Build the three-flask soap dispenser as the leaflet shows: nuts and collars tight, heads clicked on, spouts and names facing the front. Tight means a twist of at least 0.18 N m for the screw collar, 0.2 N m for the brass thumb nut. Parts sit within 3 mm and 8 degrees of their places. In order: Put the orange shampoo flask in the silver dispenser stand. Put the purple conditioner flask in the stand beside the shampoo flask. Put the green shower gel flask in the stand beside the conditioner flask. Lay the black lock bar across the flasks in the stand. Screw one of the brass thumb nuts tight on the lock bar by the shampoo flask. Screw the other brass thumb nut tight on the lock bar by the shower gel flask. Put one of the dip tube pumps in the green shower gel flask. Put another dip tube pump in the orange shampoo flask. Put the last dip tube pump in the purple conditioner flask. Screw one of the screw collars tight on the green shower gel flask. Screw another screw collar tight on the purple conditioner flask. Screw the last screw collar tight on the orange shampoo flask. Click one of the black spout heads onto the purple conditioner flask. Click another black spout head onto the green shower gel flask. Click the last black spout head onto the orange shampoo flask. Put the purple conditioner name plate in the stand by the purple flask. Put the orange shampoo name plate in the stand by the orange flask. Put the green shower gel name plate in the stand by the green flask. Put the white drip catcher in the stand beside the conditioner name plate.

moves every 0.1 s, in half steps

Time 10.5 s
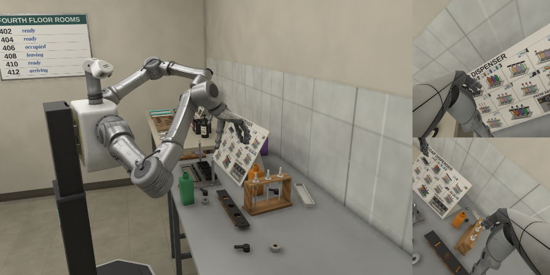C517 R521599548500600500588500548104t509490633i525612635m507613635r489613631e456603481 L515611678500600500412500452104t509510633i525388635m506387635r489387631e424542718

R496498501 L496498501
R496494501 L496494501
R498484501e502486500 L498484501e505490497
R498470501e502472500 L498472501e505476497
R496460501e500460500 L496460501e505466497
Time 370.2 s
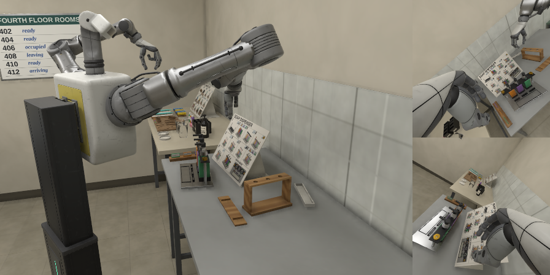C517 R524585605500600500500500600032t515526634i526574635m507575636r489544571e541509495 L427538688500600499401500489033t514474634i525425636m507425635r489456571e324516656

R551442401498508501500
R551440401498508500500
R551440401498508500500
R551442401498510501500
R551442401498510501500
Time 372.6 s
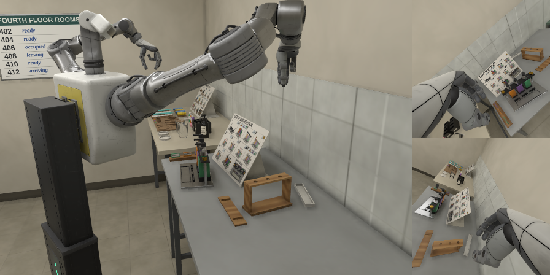C517 R565539530500600500523500597032t515526634i526574635m507575636r489544571e518511433 L427537688500600500401500489033t514474634i525425636m507425635r489456571e325516656

R498498500
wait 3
Lt500503501i500495501m500504498
Lt497514502i497482502m499518485
Lt496527501i496471501m499528464
Lt495529499i495470498m500521458
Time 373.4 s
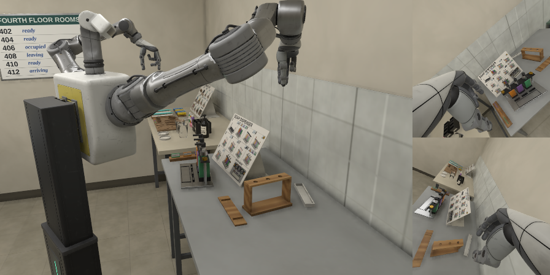C517 R565539530500600500523500597032t515526634i526574635m507575636r489544571e518511433 L427537688500600500401500489052t511493636i522401638m505449609r489456571e325516656

Lt497523497i494481496m501509467
Li495492497m501501480
Lm500501490
hold
L499502498t500497501i499499500m500500498
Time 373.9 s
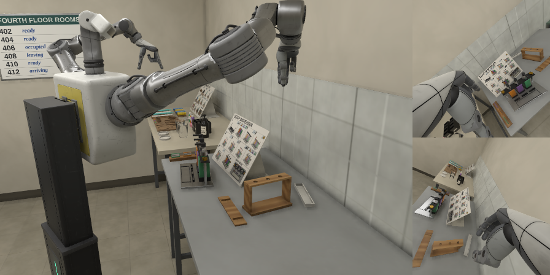C517 R565539530500600500523500597032t515526634i526574635m507575636r489544571e518511433 L427537688500600500401500489071t509510633i517392636m506453581r489456571e325516656

L506518501504500501500t501493501i499503500
L517538508506498499500t502490501i500506500
L530560512510496500500t502489500i500509500
L540580514514496501500t501491500i500510500
R498500500 L547594518516496502500t502491500i500510500
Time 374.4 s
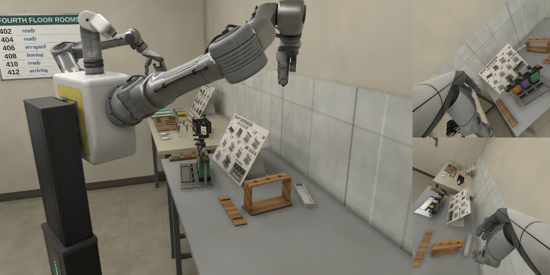C517 R565539530500600500523500597032t515526634i526574635m507575636r489544571e518511433 L434552691498600508401499486051t511496634i516403636m507453580r489456571e327518659

L549598520516496500500t502491500i500511500
L551602519518496500500t502490500i500509500
L551604519518496500500t500493500i500508500m500500499
L551604519519496498500t500502500i500500499m500501500
L551604517519496498500t500501500i500500499m500501500e548550530
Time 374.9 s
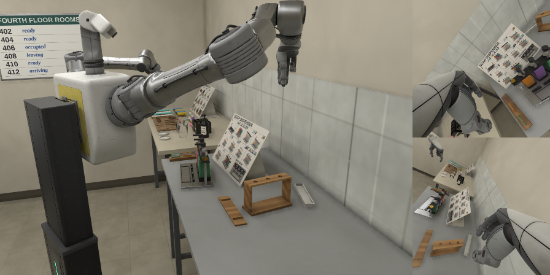C517 R565539530500600500523500597032t515526634i526574635m507575636r489544571e518511433 L448580698496597523402500482037t512487634i516414635m507453580r489456571e336529667

L551604517518496500500t500498500i501504500m500500501e556558530
L551602519520496501500t501482498i502518498m500500497r500500498
L551604521518496500500t500500499i500499501m500499500r500500501
L551604521518496500500t500499500i500497500r500500501
L551604521519496498500t499507501i499489501
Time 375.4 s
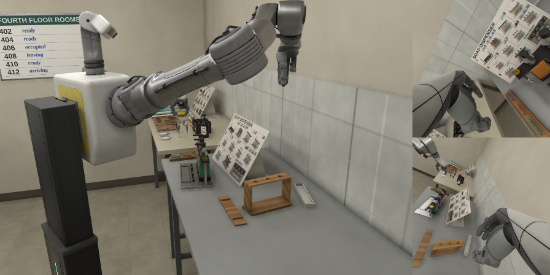C517 R566539530500600500523500597032t515526634i526574635m507575636r489544571e518511433 L461605704493593536402501479031t513482634i517418636m507453580r489457571e351547674

L551604519521496499500
L551606519520496501500
L551604521518496500500t500501500
L551604521518496500500
L551604519518496500500e571588480
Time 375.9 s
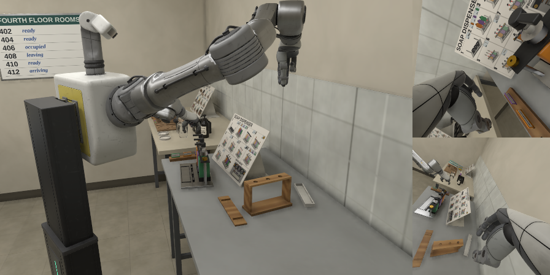C517 R566539530500600500523500597032t515526634i526574635m507575636r489544571e518511433 L476635711490586551403503475035t513485634i517413636m507453580r489456572e368571674

L549600518518496500500e572582475
L545592517518496500500e570582468
L534580513515496499500e557570469
L520560509511498499500
L507542506
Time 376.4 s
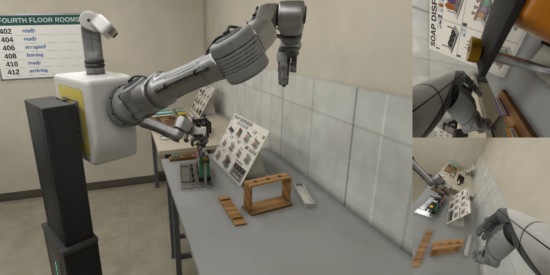C517 R566539530500600500523500597032t515526634i526574635m507575636r489544571e518511433 L485655715487579559404505473035t513485634i517413636m507453580r489456572e383589667

L500526502
L498510500
hold
L498500500
hold
